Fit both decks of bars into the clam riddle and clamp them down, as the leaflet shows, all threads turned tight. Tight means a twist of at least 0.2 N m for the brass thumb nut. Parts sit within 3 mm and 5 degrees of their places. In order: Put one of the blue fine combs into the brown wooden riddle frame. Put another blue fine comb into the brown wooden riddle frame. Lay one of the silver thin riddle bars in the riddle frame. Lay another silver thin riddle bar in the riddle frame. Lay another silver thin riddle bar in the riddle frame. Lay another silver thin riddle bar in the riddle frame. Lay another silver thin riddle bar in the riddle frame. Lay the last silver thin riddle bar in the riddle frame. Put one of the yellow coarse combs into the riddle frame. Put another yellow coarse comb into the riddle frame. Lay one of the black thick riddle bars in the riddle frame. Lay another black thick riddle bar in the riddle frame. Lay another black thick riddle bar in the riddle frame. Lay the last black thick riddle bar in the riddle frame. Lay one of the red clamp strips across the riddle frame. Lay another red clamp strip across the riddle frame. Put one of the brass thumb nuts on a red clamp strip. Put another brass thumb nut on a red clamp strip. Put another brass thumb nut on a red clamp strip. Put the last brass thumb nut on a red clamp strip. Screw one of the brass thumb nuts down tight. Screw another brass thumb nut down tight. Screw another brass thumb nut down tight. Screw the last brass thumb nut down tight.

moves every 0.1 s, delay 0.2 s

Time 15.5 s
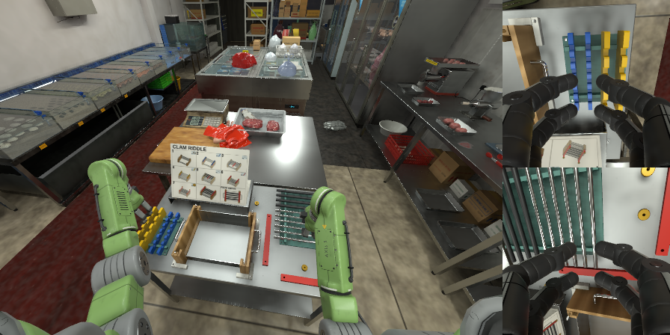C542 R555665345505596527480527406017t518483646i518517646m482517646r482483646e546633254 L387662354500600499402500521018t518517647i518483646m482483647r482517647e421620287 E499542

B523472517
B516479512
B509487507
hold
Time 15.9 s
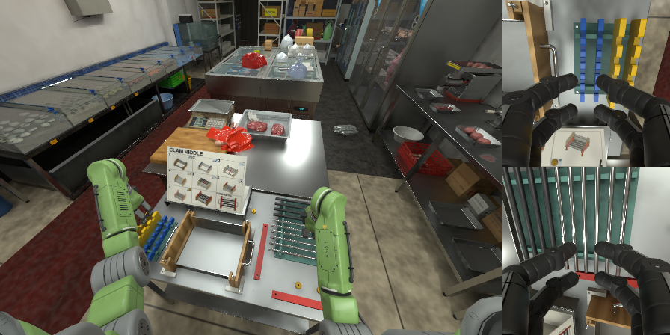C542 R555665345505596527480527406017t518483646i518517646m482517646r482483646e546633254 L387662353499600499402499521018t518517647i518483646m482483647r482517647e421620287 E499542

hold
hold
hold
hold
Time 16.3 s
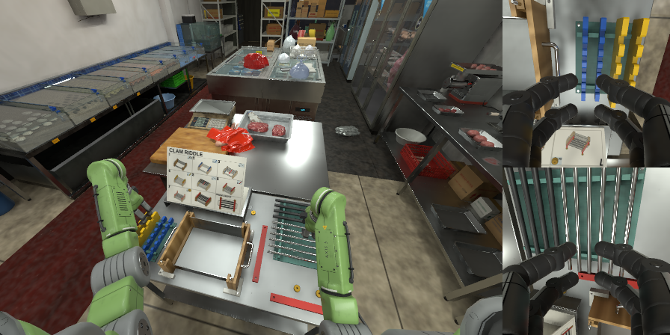C542 R555664345505596527480527406017t518483646i518517646m482517646r482483646e549634257 L387662354500600500402500521018t518517647i518483646m482483647r482517647e423620289 E499542

hold
hold
hold
hold
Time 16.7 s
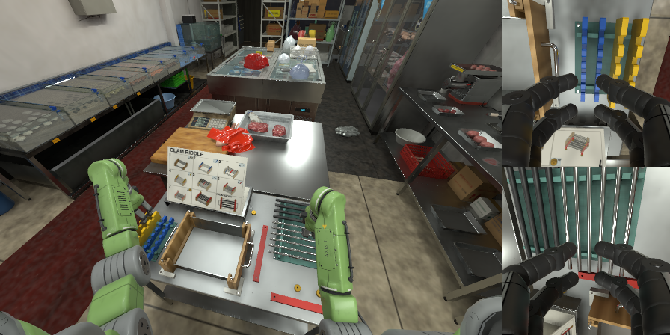C542 R556665345505596527480527406017t518483646i518517646m482517646r482483646e549634257 L387662354500600499402500521018t518517647i518483646m482483647r482517647e423620289 E499542

hold
R500500499 L500500499
R501506500e500506502 L501506500e500506501
R501515500e500515501 L501514500e500514501
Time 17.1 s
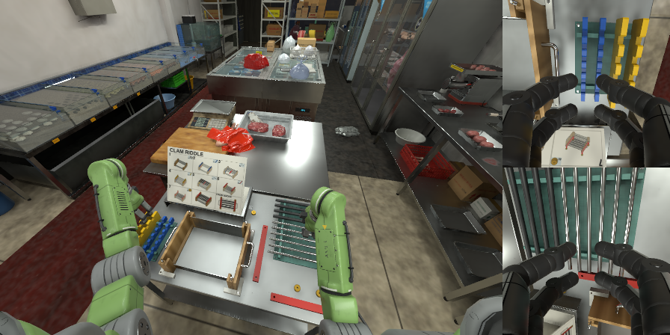C542 R556664345505596527480528406017t518483646i518517646m482517646r482483646e549634257 L387662354500600500402500521018t518517647i518483646m482483647r482517647e423620289 E499542

R501522499e500521500 L501521499e500521500
R500525499e500523500 L501524499e500524500
R500525498e500523500 L501524498e500524500
R500522498e500522501 L501522498e500522501
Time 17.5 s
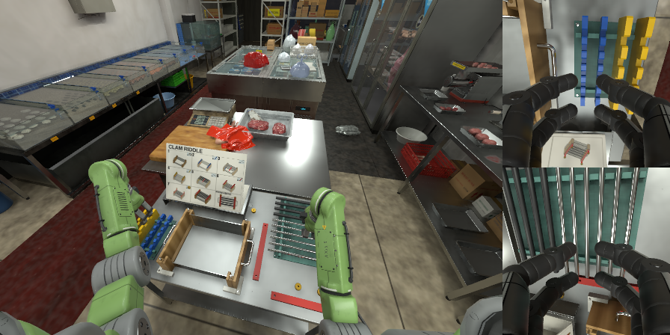C542 R556666345505596527480527406017t518483646i518517646m482517646r482483646e549633257 L387663354500600499402500521018t518517647i518483646m482483647r482517647e423619289 E499542

R501518499e500521502 L501518499e500520501
R501512499e500517503 L501511499e499515502
hold
L500499499
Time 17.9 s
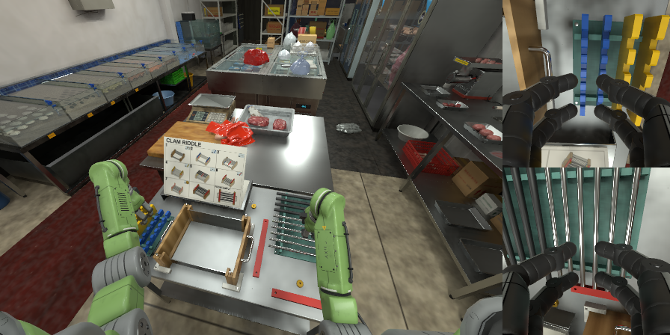C542 R556665345505596527480527406017t518483646i518517646m482517646r482483646e549633257 L387663354500600499402500521018t518517647i518483646m482483647r482517647e423619289 E499542

R501499499
hold
hold
E504505
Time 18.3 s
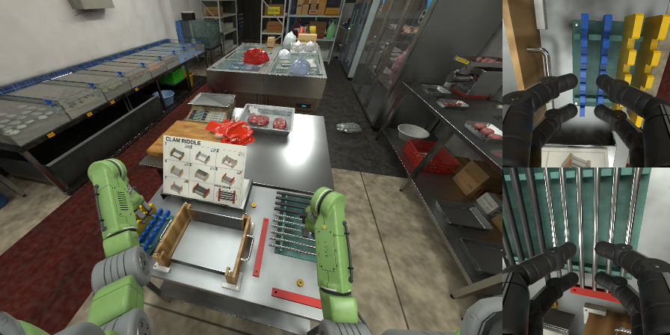C542 R556665345505596527480527406017t518483646i518517646m482517646r482483646e549634257 L387662354500600500402500521018t518517647i518483646m482483647r482517647e423620289 E499542

E521525
E542551
E556568
E551562
hold
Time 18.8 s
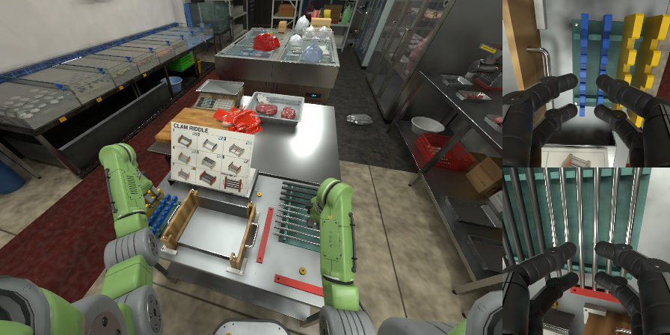C547 R564663342507596526474527408017t518483646i518517646m482517646r482483646e551632254 L396661363500600500404500528018t518517647i518483646m482483647r482517647e428618295 E503547

hold
hold
hold
hold
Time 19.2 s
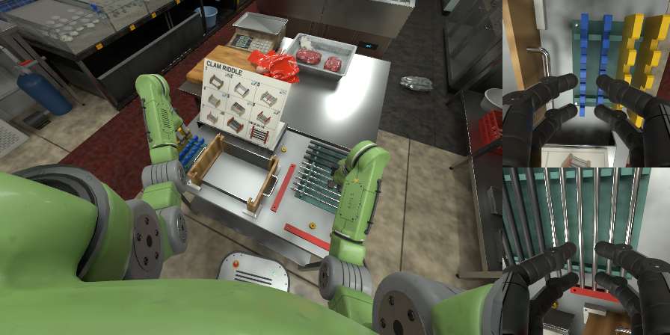C559 R582660332512596525458527414017t518483646i518517646m482517646r482483646e554629248 L421657382500600500410500544018t518517647i518483646m482483647r482517647e440615310 E513560

hold
hold
L502511499
L503524499
L503536499500501500500
